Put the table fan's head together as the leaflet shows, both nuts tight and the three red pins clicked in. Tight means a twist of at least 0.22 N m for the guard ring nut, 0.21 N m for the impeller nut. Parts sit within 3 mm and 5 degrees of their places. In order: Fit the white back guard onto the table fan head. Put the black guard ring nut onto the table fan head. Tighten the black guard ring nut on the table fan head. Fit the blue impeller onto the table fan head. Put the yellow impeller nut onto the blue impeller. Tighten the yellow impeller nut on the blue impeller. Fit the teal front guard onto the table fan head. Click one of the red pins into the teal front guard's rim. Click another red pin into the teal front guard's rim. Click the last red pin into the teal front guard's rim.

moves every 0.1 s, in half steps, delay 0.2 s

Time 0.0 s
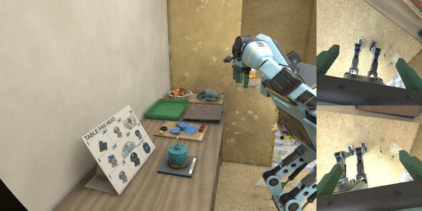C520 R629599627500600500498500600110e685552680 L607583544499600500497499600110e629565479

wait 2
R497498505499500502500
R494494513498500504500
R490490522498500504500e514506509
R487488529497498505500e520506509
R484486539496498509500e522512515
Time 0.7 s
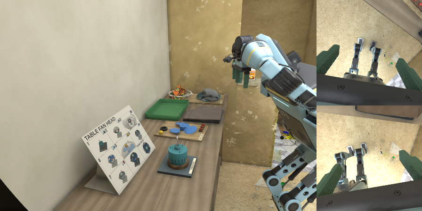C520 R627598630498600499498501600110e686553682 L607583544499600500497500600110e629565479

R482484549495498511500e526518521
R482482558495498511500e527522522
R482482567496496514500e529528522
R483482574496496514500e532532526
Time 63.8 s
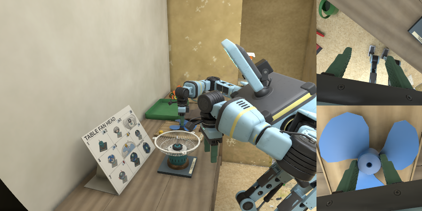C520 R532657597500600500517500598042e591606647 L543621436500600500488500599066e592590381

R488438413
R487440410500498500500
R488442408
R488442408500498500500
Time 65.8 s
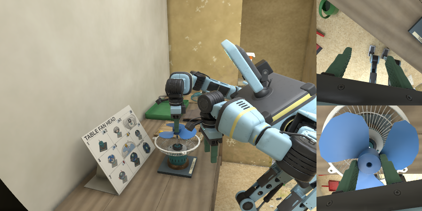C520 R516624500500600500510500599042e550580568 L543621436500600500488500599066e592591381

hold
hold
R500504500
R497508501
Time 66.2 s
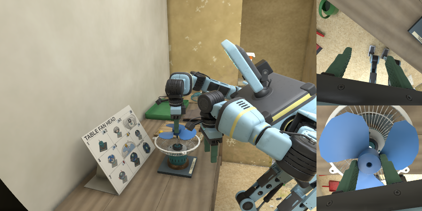C520 R516624500500600500510500599042e549580568 L543621436500600500488500599066e592591381

R497510501
R497510501
R500512500
R500512500
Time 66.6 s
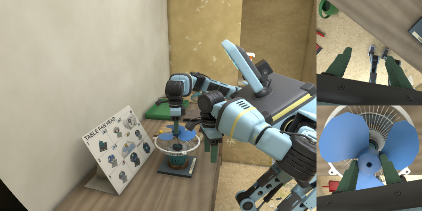C520 R515626500500600500510500599042e549581568 L543621436500600500488500599066e592591381

R500510500
R500512500
R500510500
R498510499
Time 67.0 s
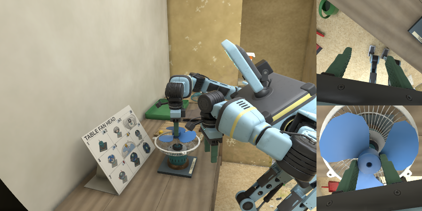C520 R515629500500600500510500599042e549582569 L543621436500600500488500599066e592591381

R498510499
R498510499
R498510499
R498510499
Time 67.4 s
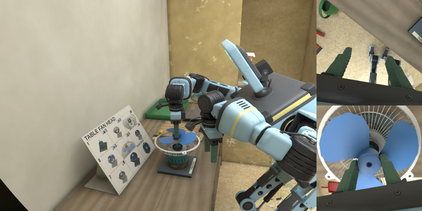C520 R515631500500600500510500599042e548583569 L543621436500600500488500599066e592591381

R498512499
R498512499
R498512499
R498510499
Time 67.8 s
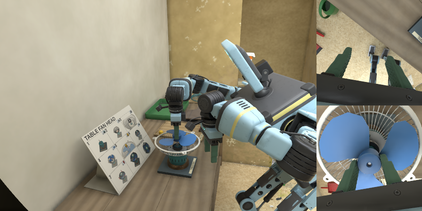C520 R515633500501600500510500599042e548585569 L543621436500600500488500599066e592591381

R498510499
R498512499
R498512499
R498510499
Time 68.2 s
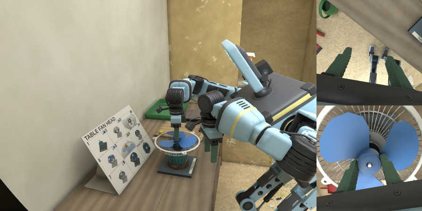C520 R516635500500600500510500599042e547586570 L543621436500600500488500599066e592591381

R498510499
R498510499
R498508499
hold
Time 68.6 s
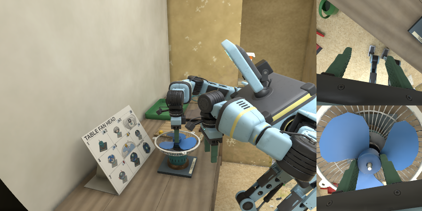C520 R516638500500600500510500599042e547587570 L543621436500600500488500599066e592591381

hold
R500500500
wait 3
R498500499500500500514
R498500499500500500510
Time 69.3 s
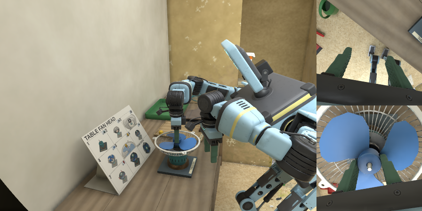C520 R516638500500600500510500599042e547587570 L543621436500600500488500599066e592591381

hold
hold
hold
hold
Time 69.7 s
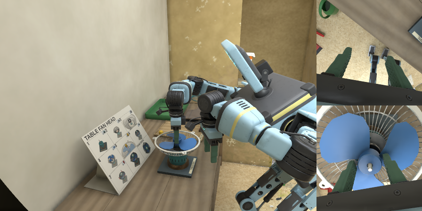C520 R515638500500600500510500599052e547587570 L543621436500600500488500599066e592591381

R499474502
R498448504500498500500
R497442516500496500500
R491452533500496500500
R484472559500496500500
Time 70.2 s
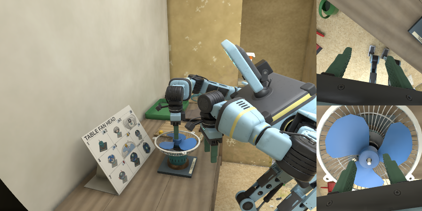C520 R515629502500600500509500600052e548584570 L543621436500600500488500599066e592591381

R480492581500494500500e504498568
R477508593500494500500e506504578
R475516596500494500500e508512579
R475524596500494500500e507518574
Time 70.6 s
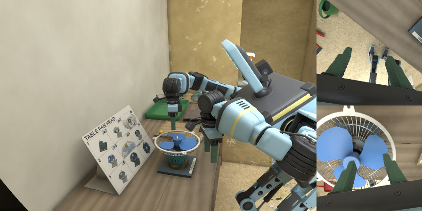C520 R511626518500600500505500600052e549583584 L543621436500600500488500599066e592591381

R476526595500494500500e512520574
R477530593500494500500e513524568
R477536593501494498500e516526565
R478542591501494498500e520526562
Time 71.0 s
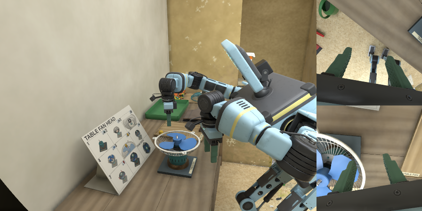C520 R506632539500600500500500600052e552587600 L543621436500600500488500599066e592590381

R478544591500494500500
R478548589500494500500
R477546587500494500500
R477546587500494500500
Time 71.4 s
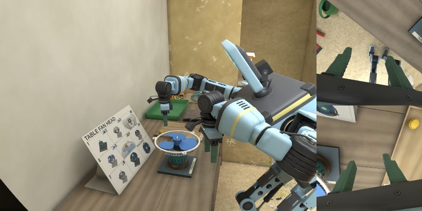C520 R502642559500600499495501600052e556594613 L543621436500600500488500599066e592591381

R477546587502494501500e520524538
R478546585502494501500e520520533
R479542578500494500500e520516529
R484534563
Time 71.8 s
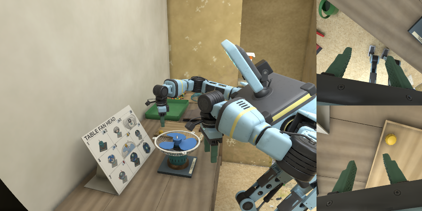C520 R497652579500600500491500600052e561600622 L543621436500600500488500599066e592591381

R488524545500498500500
R494512523
hold
hold
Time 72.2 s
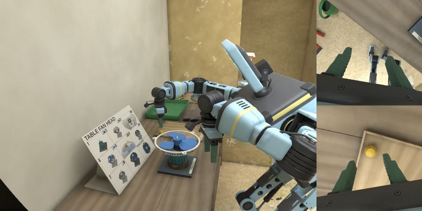C520 R495658589501600500488501599052e563602625 L543621436500600500488500599066e592590381

R500500500
hold
R500516500500500500492
R503544499
R502562501
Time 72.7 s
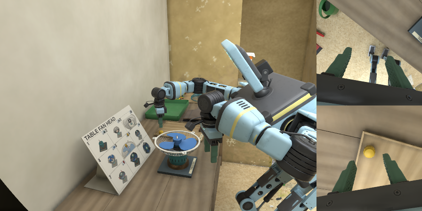C520 R495659589500600500488500599052e563603625 L543621436500600500488500599066e592590381

R500560500
R500542500
R500518500
R500504500
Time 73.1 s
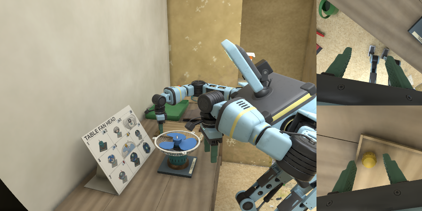C520 R495671589501600500488500599047e563608625 L543621436500600500488500599066e592590381

hold
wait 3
R500498500500500500460
R500498500500500500460
R500500500500500500462
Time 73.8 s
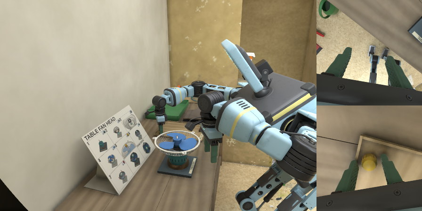C520 R495671589500600500488500599038e563608625 L543621436500600500488500599066e592590381

hold
hold
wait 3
R500476496500476500500
R503450488500450500500e499478497
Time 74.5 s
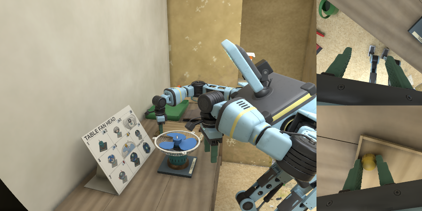C520 R495671589500600500488500599027e563608625 L543621436500600500488500599066e592590381

R509438467502428501500e495470491
R514442447502412501500e491472482
R517444431500404500500e488476479
R521448422500404500500e484476473
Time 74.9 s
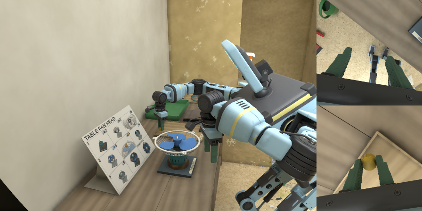C520 R496659582500600500441500581027e562603623 L543621436500600500488500599066e592591381

R521450417500402500500
R521450417501402498500
R520452419501402498500
R520452419500402500500e479478455
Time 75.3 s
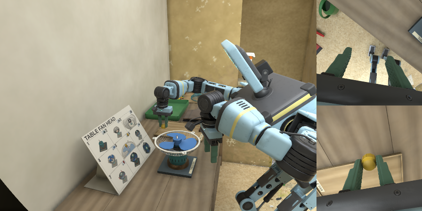C520 R501648564500600500402500519027e557598616 L543621436500600500488500599066e592591381

R521452417500402500500e481472451
R521450417500402500500e481476447
R521452417500402500500e480478442
R521458417500402500500e482478439
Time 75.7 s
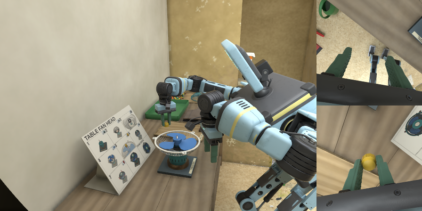C520 R505637546500600500415500447027e552593605 L543621436500600500488500599066e592590381

R523464413500402500500
R523476412500404500500
R523484407500402500500
R522490406500402500500e489494424
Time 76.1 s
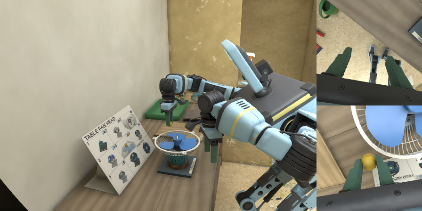C520 R509629527500600500474500403027e548590591 L543621436500600500488500599066e592591381

R522494409500406500500e493490424
R522496415500414500500
R517498431500430500500
R512502450500448500500
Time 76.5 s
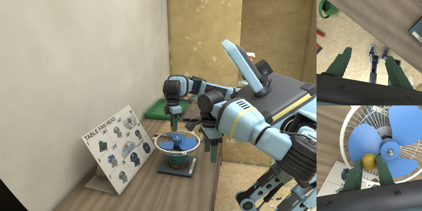C520 R514627507500600500543500410027e546589574 L543621436500600500488500599066e592590381

R506502474498472499500
hold
hold
hold
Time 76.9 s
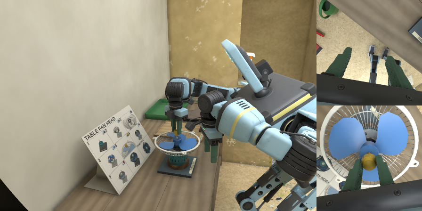C520 R515627500501600500564499423027e546590568 L543621436500600500488500599066e592590381

hold
R502504501
R503508504
R501510503
R499510502
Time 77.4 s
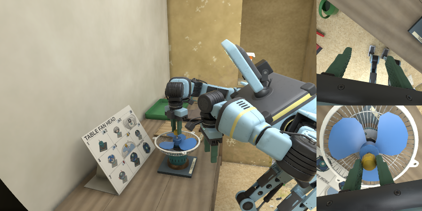C520 R516628500501600500564499423027e546591569 L543621436500600500488500599066e592590381

R500510500
R500510500
R500512500
R502512501
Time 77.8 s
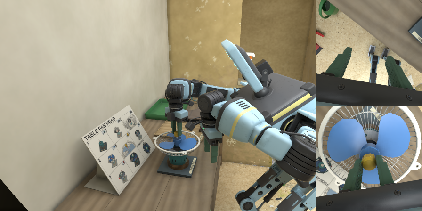C520 R516630500501600500564499423027e546592569 L543621436500600500488500599066e592590381

R500510500
R500510500
R500508500500498500500
R500500500500500500500
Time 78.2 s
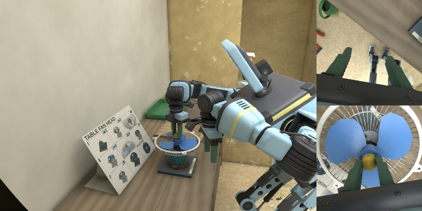C520 R516632500500600500564500423027e545593570 L543621436500600500488500599066e592590381

hold
hold
hold
hold
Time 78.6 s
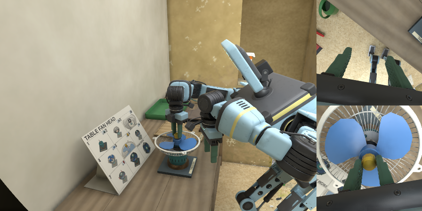C520 R516632500500600500564500423027e545593570 L543621436500600500488500599066e592591381

hold
R500502500500546500500
R500502500500592500500
R500504500500606500500e502492501
R500504500500608500500
R500504500500610500500e503492504
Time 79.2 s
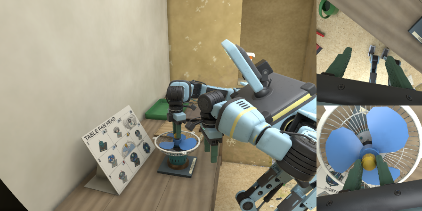C520 R516632500500600500515500401027e545592570 L543621436500600500488500599066e592591381

R500504500500610500500
R500504500500610500500e505486504
R500504500500610500500
R500504500500610500500
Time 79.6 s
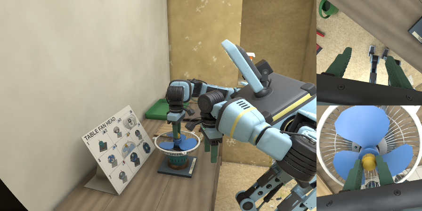C520 R516632500500600500437500423027e546590570 L543621436500600500488500599066e592590381

R500504500499608502500
R500504500499610502500e504486502
R500504500500610500500
R500504500500610500500
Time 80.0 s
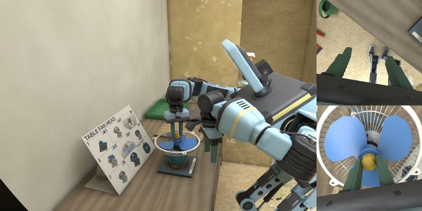C520 R516632500500600500400500495027e547587570 L543621436500600500488500599066e592590381

R500504500500608500500e505486503
R500504500500608500500
R500504500500610500500
R500504500500610500500e506484501
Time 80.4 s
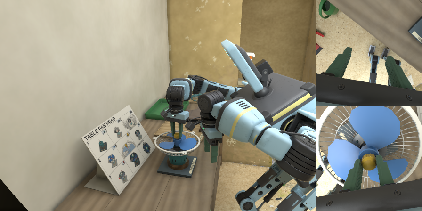C520 R516632500500600500429500570027e548585570 L543621436500600500488500599066e592590381

R500504500500610500500
R500504500499610502500
R500504500499610502500e506484501
R502504501500610500500
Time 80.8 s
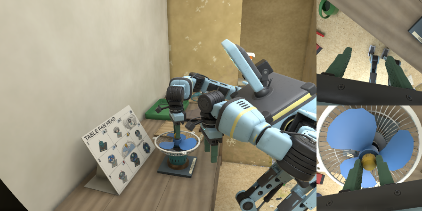C520 R516632500500600500504500600027e549582570 L543621436500600500488500599066e592590381

R502504501500608500500e508482497
R502504501500608500500
R502504501500610500500e509482495
R502506501500610500500
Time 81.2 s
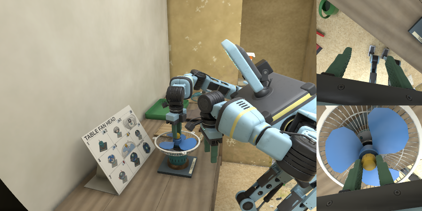C520 R516632500500600500577500564027e550578569 L543621436500600500488500599066e592591381

R502506501500602500500e509482495
R502504501500564500500
hold
hold
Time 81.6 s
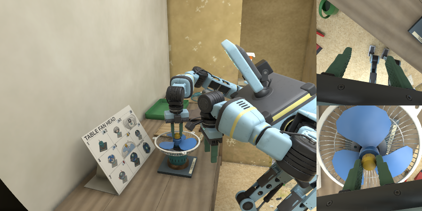C520 R516632500500600500600500501027e552574568 L543621436500600500488500599066e592590381

hold
R500500500500500500500
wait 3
R500500500500500500514
R500500500500500500508
hold
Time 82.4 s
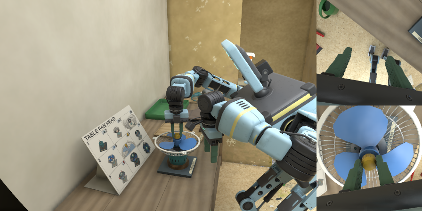C520 R516632500500600500600500499029e552574568 L543621436500600500488500599066e592590381

hold
R500500500500480500500
R500502500500438500500
R501504503500404500500e489518504
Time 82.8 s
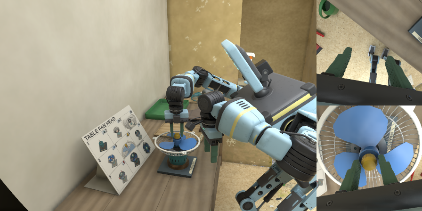C520 R516632500500600500600500505035e552574568 L543621436500600500488500599066e592590381

R499504502500388500500
R500500500500384500500e492516503
R501500498502384501500
R501500498502384501500
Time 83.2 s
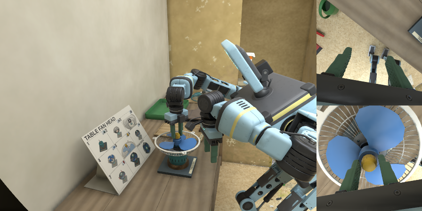C520 R516633500500600500566500575035e550578570 L543621436500600500488500599066e592591381

R500502500501384498500e493518501
R499500502501384498500
R500500500500384500500
R500500500500384500500e495512502
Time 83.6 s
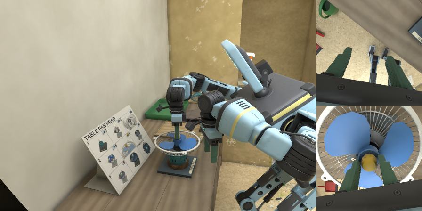C520 R516633500500600500484500599035e548583570 L543621436500600500488500599066e592591381

R500500500501384498500
R500500500500384500500
R500502500500382500500e496512500
R500500500502384501500
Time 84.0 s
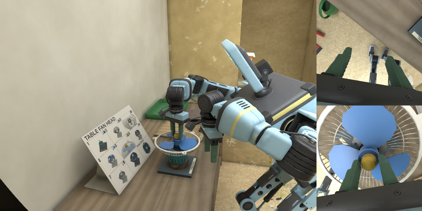C520 R516633500500600499414500550035e547586571 L543621436500600500488500599066e592590381

R501498498502384501500
R501500498500384500500e496512498
R500502500501384498500
R500500500500384500500
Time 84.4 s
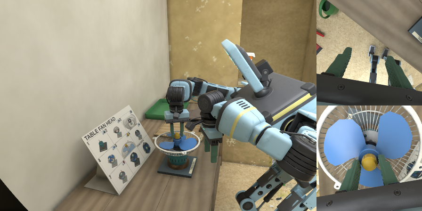C520 R516633500500600500406500465035e546589570 L543621436500600500488500599066e592591381

R500500500500384500500e497510501
R499500502500384500500
R500500500502384501500e499504497
R500500500502398501500
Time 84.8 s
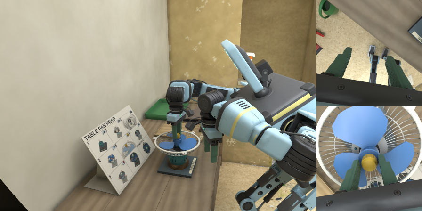C520 R516633500500600499468500405035e546592570 L543621436500600500488500599066e592590381

R500498500500442500500
R500500500500482500500
hold
hold
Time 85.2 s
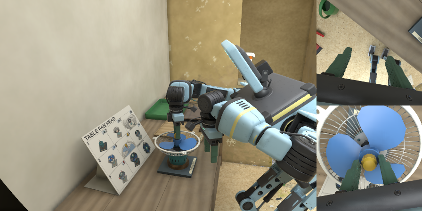C520 R516633500500600500515500401035e545592570 L543621436500600500488500599066e592591381

R500500500500500500465
hold
hold
hold
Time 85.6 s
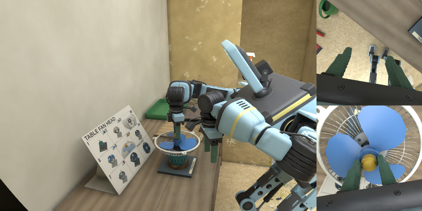C520 R516633500500600500516500401028e545593570 L543621436500600500488500599066e592591381

R500500500500516500500
R500500500500560500500
R500500500498598499500e503488504
R500500500498614499500
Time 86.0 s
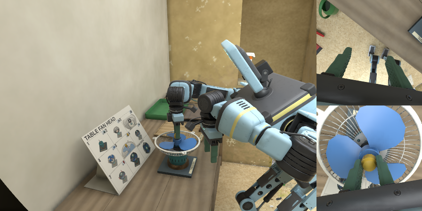C520 R516633500500600500495500400027e545592570 L543621436500600500488500599066e592591381

R500500500500616500500
R500500500499616502500e504486502
R500500500499616502500
R499500502500616500500
